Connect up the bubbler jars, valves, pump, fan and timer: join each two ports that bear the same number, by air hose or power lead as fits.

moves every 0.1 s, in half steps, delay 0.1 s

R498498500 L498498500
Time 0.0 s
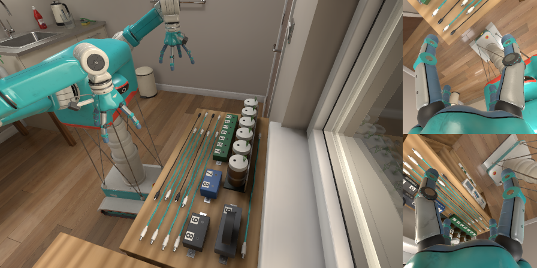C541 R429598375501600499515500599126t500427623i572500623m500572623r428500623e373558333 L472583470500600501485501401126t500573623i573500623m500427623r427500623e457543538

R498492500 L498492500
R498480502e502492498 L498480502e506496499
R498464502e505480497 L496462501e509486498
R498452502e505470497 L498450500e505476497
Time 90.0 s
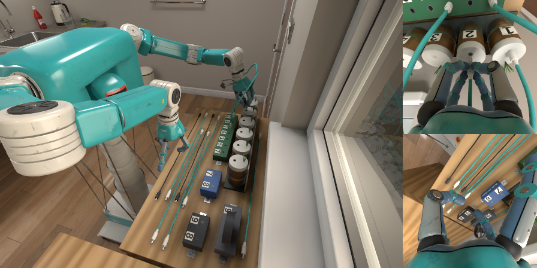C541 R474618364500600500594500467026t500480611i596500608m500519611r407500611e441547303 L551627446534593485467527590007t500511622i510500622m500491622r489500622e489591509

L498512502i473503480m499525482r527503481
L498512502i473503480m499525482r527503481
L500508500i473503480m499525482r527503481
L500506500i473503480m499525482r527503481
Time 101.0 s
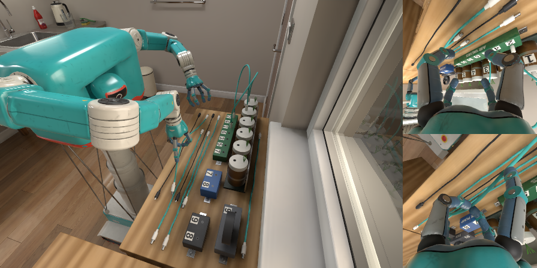C541 R477636391512599498598488484001t500493612i576500622m500507612r425500622e455556327 L497632461533580450534540585072t500542623i543500623m500457623r457500623e451588554

R502390500
R500390502
R503392507502504502500e488436499
R508394512502506502500
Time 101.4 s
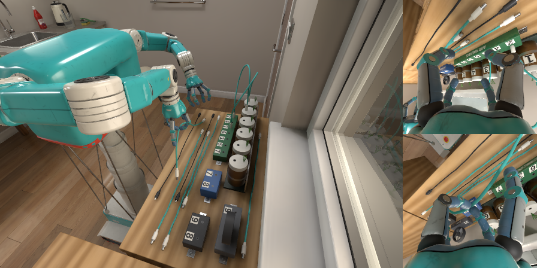C541 R477613392512599498598488484001t500493612i576500622m500507612r425500622e452542325 L497632461533580450534540585072t500542623i543500623m500457623r457500623e451588554

R512396519504508501500
R515402524504510501500
R520404531504514501500
R522406538506518501500
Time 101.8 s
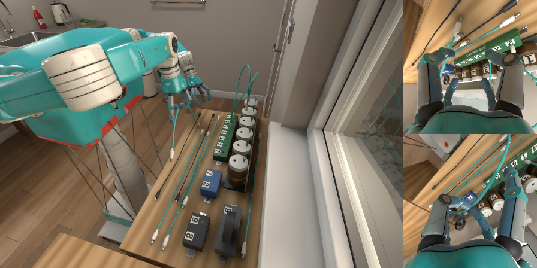C541 R480591396511599500597489477000t500493612i576500622m500507612r425500622e451532329 L497632461533580450534540585072t500542623i543500623m500457623r457500623e451588554

R525412545508520500500
R526418547508522500500
R528428547508522502500
R526438547506522501500
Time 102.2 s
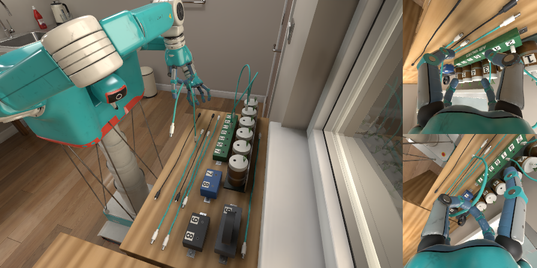C541 R485573406511599504592491462000t500493612i576500622m500507612r425500622e451525340 L497632461533580450534539585072t500542623i543500623m500457623r457500623e451588554

R523448542506520499500e496476552
R522456538506516499500e494480546
R518464531506514499500
R513470525504512501500
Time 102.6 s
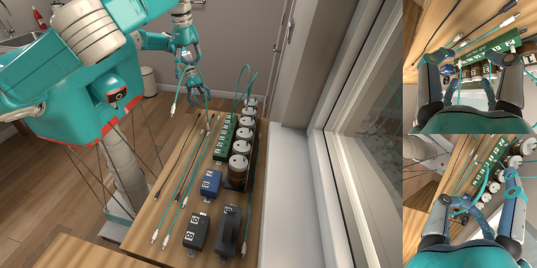C541 R491563415511599507586494449000t500493612i576500622m500507612r425500622e450522350 L497632461533580450534539585072t500542623i543500623m500457623r457500623e451588554

R510476519502508500500
R506482512502504498500
R503490505
hold
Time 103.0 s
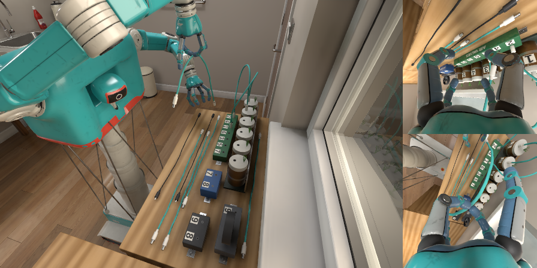C541 R493558418512599508583495445000t500493612i576500622m500507612r425500622e450521354 L497632461533580450534540585072t500542623i543500623m500457623r457500623e451588554

hold
R498498502
R498498502500502500500
hold
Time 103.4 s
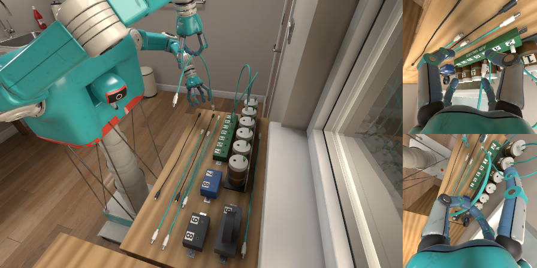C541 R493558418512599509583495444000t500493612i576500622m500507612r425500622e450521354 L497632461533580450534540585072t500542623i543500623m500457623r457500623e451588554

hold
hold
hold
hold
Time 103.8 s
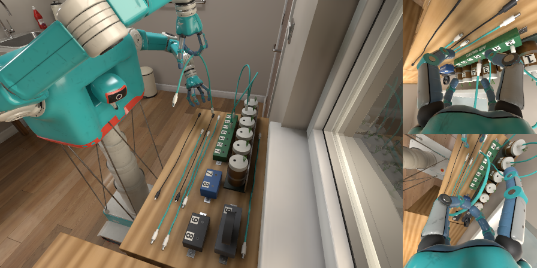C541 R493559419512599508583495444000t500493612i576500622m500507612r425500622e450521354 L497632461533580450534540585072t500542623i543500623m500457623r457500623e451588554

hold
hold
hold
hold
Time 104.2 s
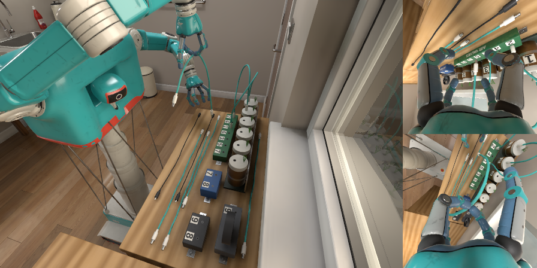C541 R493559419512599508583495444000t500493612i576500622m500507612r425500622e450521354 L497632461533580450534540585072t500542623i543500623m500457623r457500623e451588554

hold
hold
hold
hold
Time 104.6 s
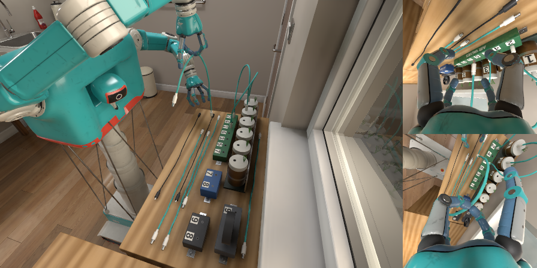C541 R493559419512599508583495444000t500493612i576500622m500507612r425500622e450521354 L497632461533580450534540585072t500542623i543500623m500457623r457500623e451588554

hold
hold
hold
hold
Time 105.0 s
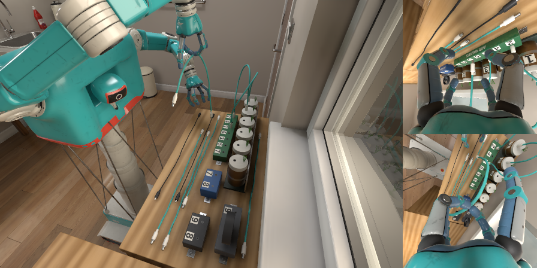C541 R493559419512599508583495444000t500493612i576500622m500507612r425500622e450521354 L497632461533580450534540585072t500542623i543500623m500457623r457500623e451588554

hold
hold
hold
hold
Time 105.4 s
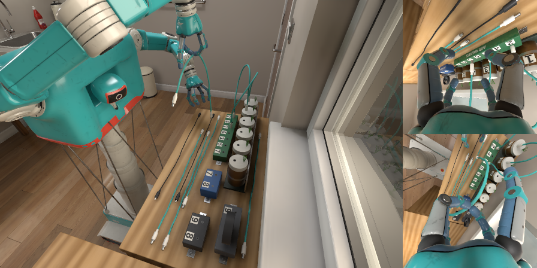C541 R493559419512599508583495444000t500493612i576500622m500507612r425500622e450521354 L497632461533580450534540585072t500542623i543500623m500457623r457500623e451588554

hold
hold
hold
hold
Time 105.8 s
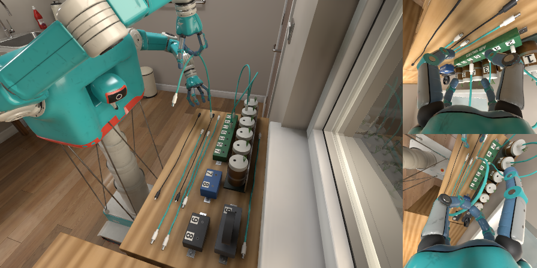C541 R493559419512599508583495444000t500493612i576500622m500507612r425500622e450521354 L497632461533580450534540585072t500542623i543500623m500457623r457500623e451588554

L504500493t500496500i496500500m500504500r504500500
L511504486502500498500t500488500i488500500m500512500r512500500
L520510476t500488500i488500500m500512500r512500500
L526514465504500499500t500489500i488500500m500512500r512500500
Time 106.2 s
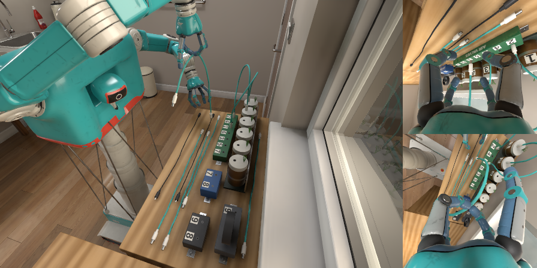C541 R493558419512599508583495444000t500493612i576500622m500507612r425500622e450521354 L500633458533580450535539586054t500533623i534500623m500466623r466500623e454592551

L528514459t500494498i491500498m500509498r509500498
L526512457t500497500i497500500m500503500r503500500
R498496500 L524512458t500494499i492500498m500508498r508500498
L523510460t500487496i481500493m500518493r518500493
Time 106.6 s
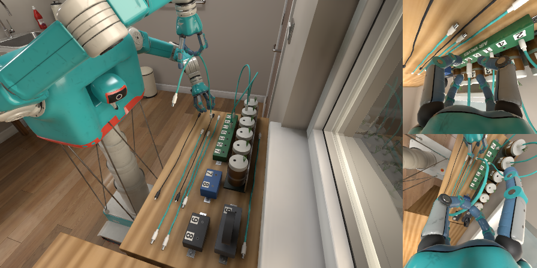C541 R493558418512599508583495444000t500493612i576500622m500507612r425500622e450521354 L506637449533581452535537586039t500526623i526500622m500474622r474500622e461600542

L517508469t500497499i495500499m500505499r505500499
L511504480t500505502i506500503m500494503r494500503
L504500491t500508503i511500504
Lm500493502r493500502
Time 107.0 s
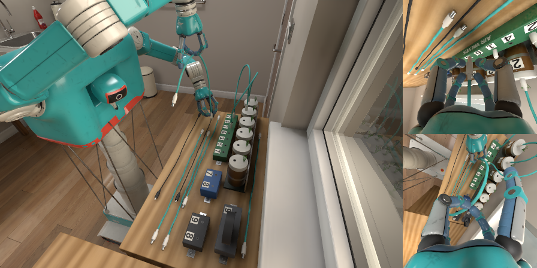C541 R493558418512599508583495444000t500493612i576500622m500507612r425500622e450521354 L509638444533581452535537586035t500525623i524500623m500476623r476500623e465603537

hold
hold
L498498498t500496500i496500500m500504500r504500500
L501500494t500495500i495500500
L501500494t500495500i495500500m500505500r505500500
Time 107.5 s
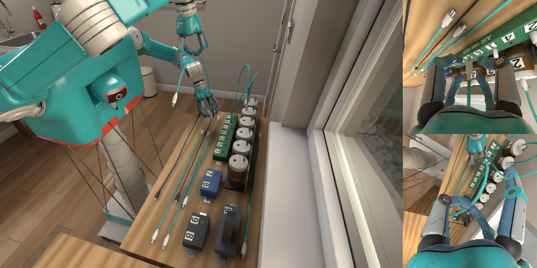C541 R493558418512599508583495444000t500493612i576500622m500507612r425500622e450521354 L509638444534581452535537586036t500524623i525500623m500475623r475500623e465603536

L501498496t500495500i495500500m500505500r505500500
Lt500495500i495500500m500505500r505500500
Lt500495500i495500500m500505500r505500500
Lt500495500i495500500m500505500r505500500
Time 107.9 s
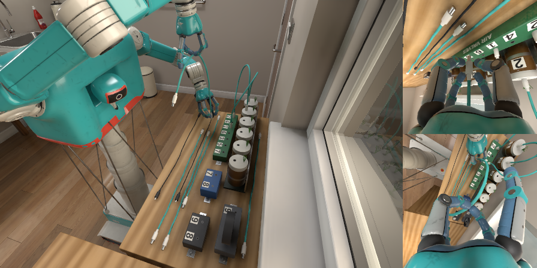C541 R493558418512599508583495444000t500493612i576500622m500507612r425500622e450521354 L509639443534581452535537586024t500518623i519500623m500481623r481500623e465604535

Lt500495500i495500500m500505500r505500500
Lt500495500i495500500m500505500r505500500
Lt500495500i495500500m500505500r505500500
Lt500498500i494500500m500506500r505500500
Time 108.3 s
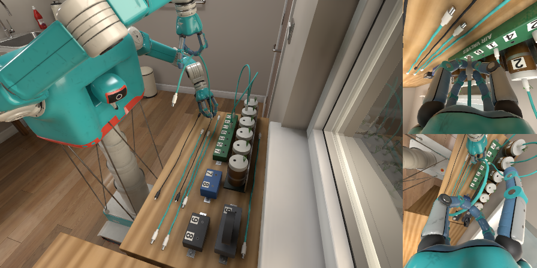C541 R493558418512599508583495444000t500493612i576500622m500507612r425500622e450521354 L509639443534581452535537586013t500512624i514500624m500486624r486500623e465604536

Li498500499m500502499r502500499
Lt500490494i487500492m500514492r513500492
Lt500482489i476500483m500524483r523500484
Lt500478485i470500477m500530477r529500478
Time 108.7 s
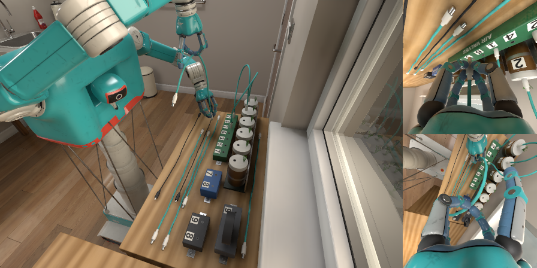C541 R493558418512599508583495444000t500493612i576500622m500507612r425500622e450521354 L509639443534581452535537586009t500511623i512500623m500488623r489500622e465604536

hold
Lm500528479r527500480
hold
hold
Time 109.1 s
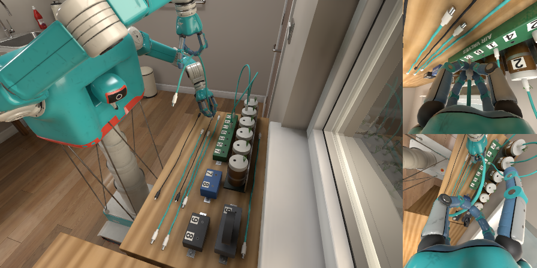C541 R493558418512599508583495444000t500493612i576500622m500507612r425500622e450521354 L509639443534581452535537586007t500510622i511500622m500489622r490500622e465604536

hold
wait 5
R500506498 L502496502502498502500
R503516497502500502500 L507494504502494502500
R506528493501500504500 L515492505503488505500
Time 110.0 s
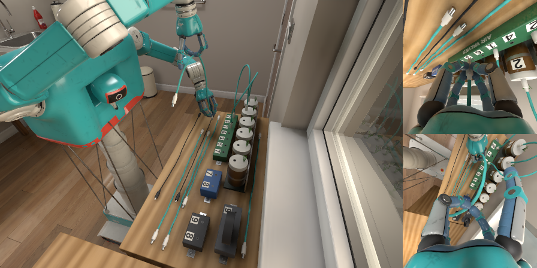C541 R493560418511599509583496444000t500493612i576500622m500507612r425500622e450522353 L510638443533582453532537587007t500510622i511500622m500489622r490500622e466603535

R508542492501500506500 L521490509503482507500
R512558490502500509500 L528488512504478509500
R515570489504502511500 L534486514506474510500
R518578486504502511500 L540488515508470512500
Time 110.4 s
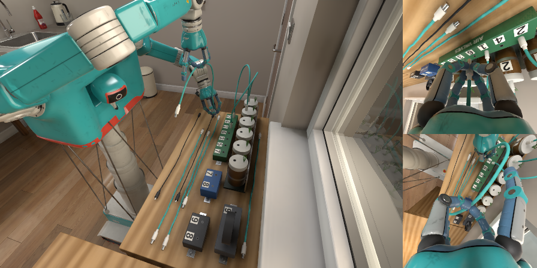C541 R496572416505599510582502443000t500493612i576500622m500507612r425500622e454530351 L516637446535585461516536592007t500510622i511500622m500489622r490500622e469602532

R520582484504502511500e516546491 L542490516508466512500r526501481
R520584484503502513500 L543494518508466512500
R518584484501500513500 L543498518508468512500
R516582483502500511500 L542504516506470512500
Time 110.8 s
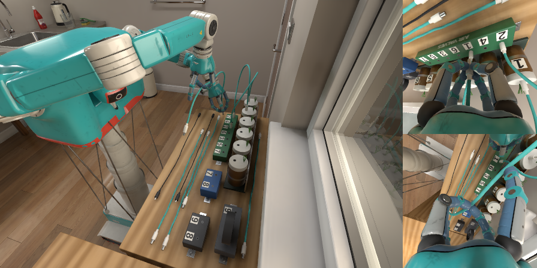C541 R500589413497599513581510443000t500493612i576500622m500507612r425500622e456538350 L524636450535590473493532595007t500510622i511500622m500489622r490500622e473602528

R516576485502502509500 L538508513506472512500
R513562489502502509500 L534514512506476510500
R510548492503500507500 L529520509505480507500
R507534495501500504500 L523524505503486503500
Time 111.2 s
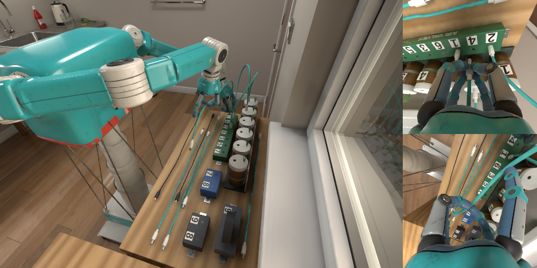C541 R504605410489598515580517442000t500493612i576500622m500507612r425500622e459551351 L534640453531594484470526592007t500510622i511500622m500489622r490500622e478602521

R503522495499502504500 L518526500502492502500
L511526498
R498500500500500500500 L507522497
L502516498
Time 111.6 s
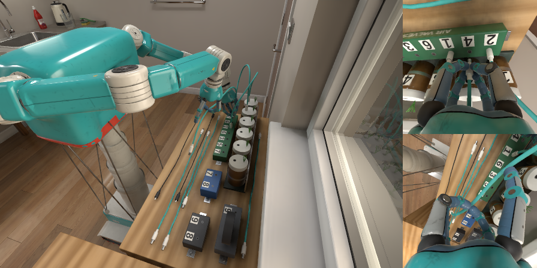C541 R505609409488598515579519442000t500493612i576500622m500507612r425500622e459553352 L537646453531594485466525591007t500510622i511500622m500489622r490500622e478604518

L500508500
L500502500
hold
hold
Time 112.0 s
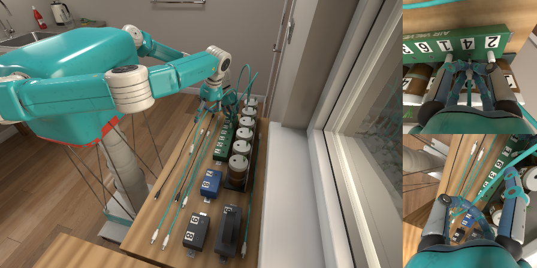C541 R505608409488598515579519442000t500493612i576500622m500507612r425500622e459553351 L537648452531594485466525591007t500510622i511500622m500489622r490500622e478604518

hold
Lt500479485i472501478m501528480r526501482
hold
hold
hold
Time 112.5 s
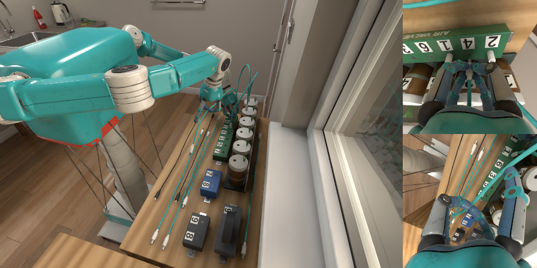C541 R505608409488598515579519442000t500493612i576500622m500507612r425500622e459553351 L537648452531594485466525591007t500509622i511500622m500489622r490500622e478604518

Li472501478r526501481
Li472501478r526501481
Li472501478r526501481
Li472501478r526501481
L498498500i472501478r526501481
L498502500502500500500i472501478r526501481
L498506500503500503500i472501478r526501481
L498510500503500503500i472501478r526501481
L496512499503500503500i472501478r526501481
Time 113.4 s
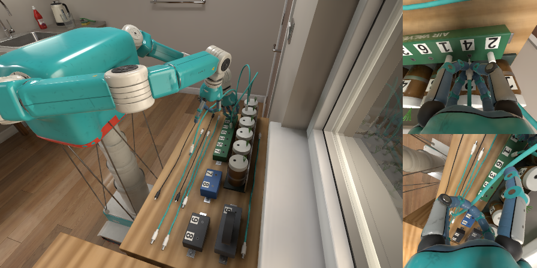C541 R505608409488598515579519442000t500493612i576500622m500507612r425500622e459553351 L537649452529595487466523591007t500509622i511500622m500489622r490500622e479604517

L496512499i472501478r526501481
L498510500i472501478r526501481
L498508500i472501478r526501481
L498506502i472501478r526501481
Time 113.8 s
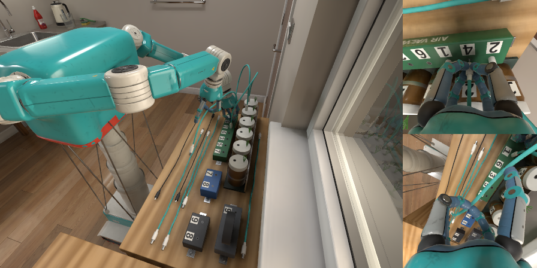C541 R505608409488598515579519442000t500493612i576500622m500507612r425500622e459553351 L537652452529595488466522591007t500509622i510500622m500489622r490500622e478605516

Li472501479m501528480r526502482
Li472501479m501528480r526502482
Li472501479m501528480r526502482
Li472502479m501528480r526502482
L498504500i472502479m501528480r526502482
L498510500i472502479m501528480r526502482
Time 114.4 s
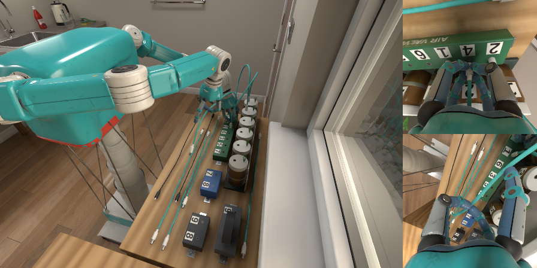C541 R505608409488598515579519442000t500493612i576500622m500507612r425500622e459553351 L537652452529595488466522591007t500509622i510500622m500489622r490500622e478605516

L498518502i472502479m501528480r526502482
L498524502i472502479m501528480r526502482
L498530502i472502479m501528480r526502482
L498534502i472502479m501528480r526502482
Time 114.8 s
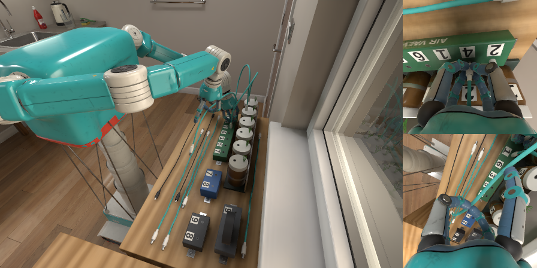C541 R504608409488598515579519442000t500493612i576500622m500507612r425500622e459553351 L537654452530595488466523591007t500509622i510500622m500489622r490500622e478606516

L500528500t500480487m500529479r528500479
L500520500
L500510500
L500500500
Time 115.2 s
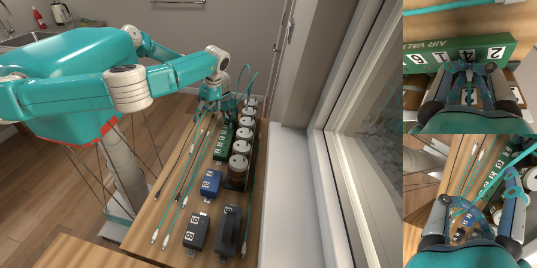C541 R504608409488598515579518442000t500493612i576500622m500507612r425500622e459554351 L537655452530595488466523591007t500509622i510500622m500489622r490500622e478606516

L500494500
L500494500
hold
hold
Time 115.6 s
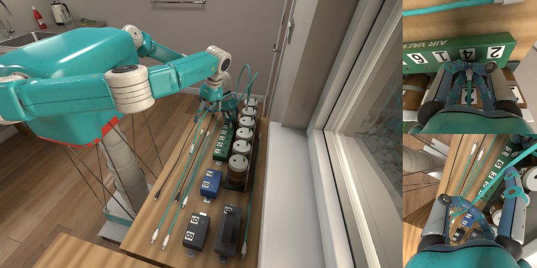C541 R505608409488598515579519442000t500493612i576500622m500507612r425500622e459553351 L537655452528595488466522591007t500509622i510500622m500489622r490500622e478606516

Lt500481487i473500480m500527480r526500481
Lt500490494i486500492m500514492r514500492
Lt500501500i499500500m500500501r500500501
Lt500502500i501500500m500499500r499500500
Lt500502500i502500500m500497500r497500500
Lt500503499i503500499m500497499r497500499
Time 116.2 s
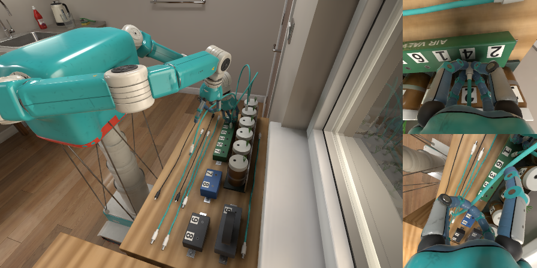C541 R505608409488598515579519442000t500493612i576500622m500507612r425500622e459553351 L537654452529595488466522591012t500512623i513500623m500487623r488500623e478606516

Lt500509500i509500500m500491500r491500500
Lt500517500i518500499m500483500r483500500
Lt500523501i524500501m500477501r476500501
Lt500521501i522500501m500478501r477500501
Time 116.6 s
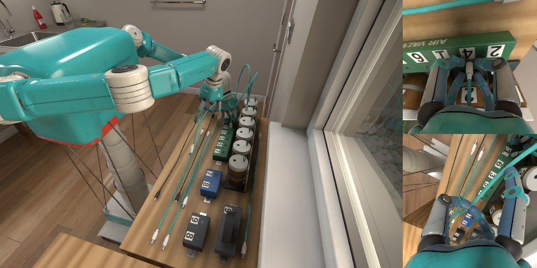C541 R505608409488598515579519442000t500493612i576500622m500507612r425500622e459553351 L537654452529595488466522591042t500528623i528500623m500472623r473500623e478606516

Lt500517500m500485500
Lt500514500i510500500
Lt500511500i509500500
Lt500509500i508500500
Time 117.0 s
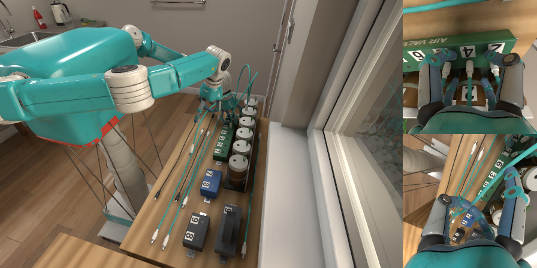C541 R505608409488598515579519442000t500493612i576500622m500507612r425500622e459553351 L537653452529595488466522591072t500543623i541500623m500458623r458500623e478606516

hold
L495506503i505500500
hold
Lt500496500i493500500m500508499r507500499
L493504505t500488499i483500498m500517497r517500497
L488498506t500481497i474500494m500524494r524500493
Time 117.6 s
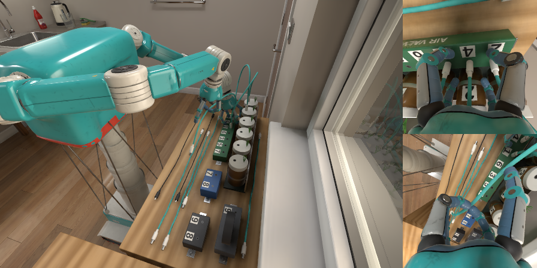C541 R505608409488598515579519442000t500493612i576500622m500507612r425500622e459553351 L537654452529595488466522591064t500542622i538500622m500464622r464500622e478606516

L485490505t500501501i505500501m500493501r493500501
L477478509496500501500
L468470515492502500500
L456468515490502500500
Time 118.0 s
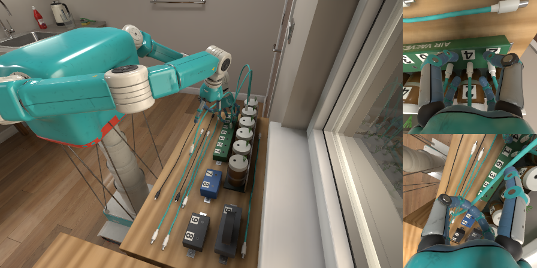C541 R505608409488598515579519442000t500493612i576500622m500507612r425500622e459553351 L532650454528595485466524591068t500542623i540500623m500460623r460500623e476605521

L448466505486504499500
L441468489484504498500
L436470473482504498500
L432476456480506500500
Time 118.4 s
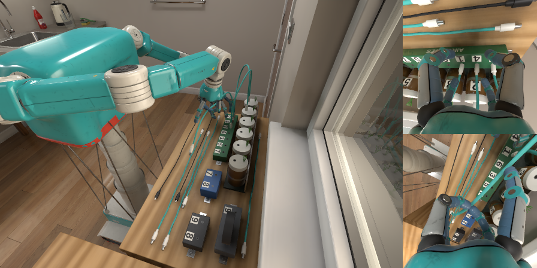C541 R505608409488598515579519442000t500493612i576500622m500507612r425500622e459553351 L520644452529592474469535588071t500542623i542500623m500458623r457500623e470606528

L430480439480506500500
L428482428480506498500
L428482426480506498500e484540472
L428482426480506500500e483542465
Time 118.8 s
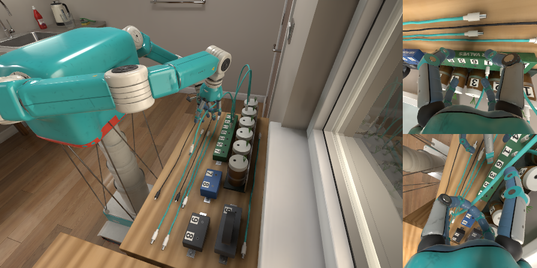C541 R505608409488598515579519442000t500493612i576500622m500507612r425500622e459553351 L505640437528587459474548583071t500542623i542500623m500458623r457500623e467613524

L428482426480506500500
L428482426480506498500
L428482426478506497500
L428484428478506499500
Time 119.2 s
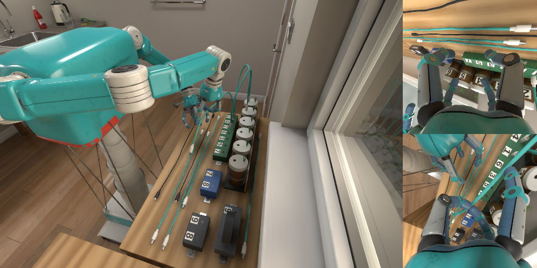C541 R505608409488598515579519442000t500493612i576500622m500507612r425500622e459553351 L490636421527579445478561576072t500543623i542500623m500458623r457500623e463621516

L428484428480506500500
L433484434482506498500
L443484442484506498500
L457488455488504499500
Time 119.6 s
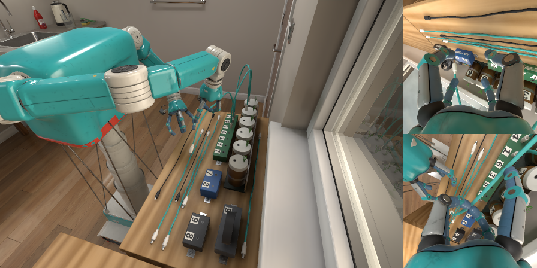C541 R505608409488598515579519442000t500493612i576500622m500507612r425500622e459553351 L476633406525570433481571568072t500543623i542500623m500458623r457500623e459629506

L470492471492502500500
L481494483494502499500
hold
L498498500500500500500
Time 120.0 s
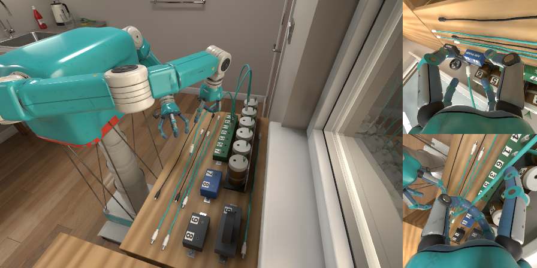C541 R505608409488598515579519442000t500493612i576500622m500507612r425500622e459553351 L471632402525567430483574565072t500543623i542500623m500458623r457500623e457631502

hold
Lt500499500i499500500m500501500r501500500
L502498498t500491500i491500500m500509500r509500500
L506500491498500500500t500488500i488500500m500512500r512500500
L514500483t500488500i488500500m500512500r512500500
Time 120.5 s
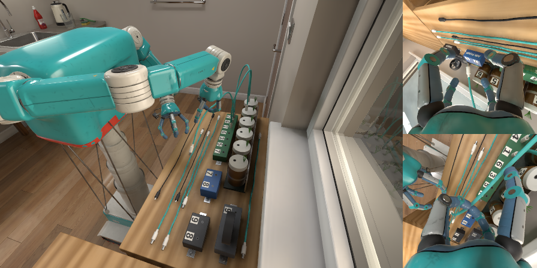C541 R505608409488598515579519442000t500493612i576500622m500507612r425500622e459553351 L472633401525567430482574565062t500538623i538500624m500462623r462500624e457631502

L523502472496498501500t500497499i495500499m500504499r505500499
L530504468496498501500t500489497i484500495m500515495r516500495
L530504466496498501500t500497499i496500499m500504499r504500499
L530502466496500501500t500490497i486500495m500514496r514500495
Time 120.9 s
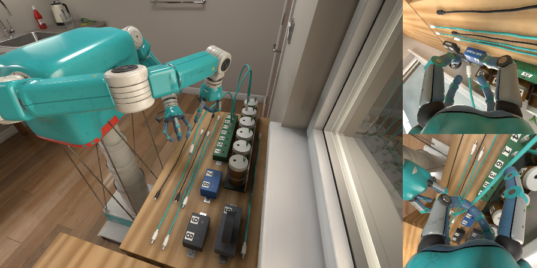C541 R505608409488598515579519442000t500493612i576500622m500507612r425500622e459553351 L478634395525565429481576563038t500526622i524500621m500475621r475500621e459630497

L530504466t500503501i503500502m500496502r497500502
L530504468t500495499i492500498m500508498r508500498
L529504470t500504502i507500503m500494503r493500503
L524502475
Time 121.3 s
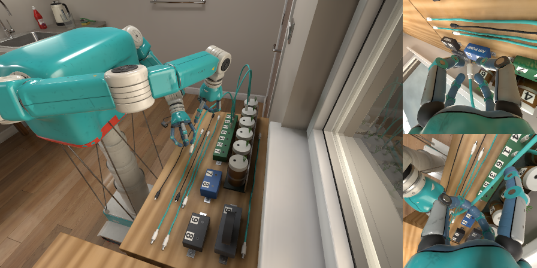C541 R505608409488598515579519442000t500493612i576500622m500507612r425500622e459553351 L484635389524564428481576561033t500524621i521500621m500478621r479500621e462629493

L516500483
L508500492
hold
hold
